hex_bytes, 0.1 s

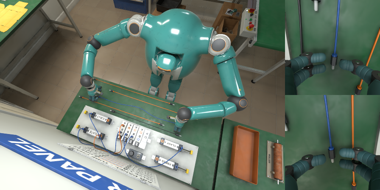R -393 928 399, -7 100 1, -41 -2 -91, 22, tips 0 -20 129, 12 20 130, -12 19 130. L 197 930 176, 5 100 -3, 30 2 95, 22, tips 0 20 130, 12 -19 131, -12 -19 131. Base. Camera 955, -5 92 39, 100 5 0

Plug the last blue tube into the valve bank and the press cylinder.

804805801800800800D22800800800800800800800800800800800800800800800D30800800800800800800800800800800800800
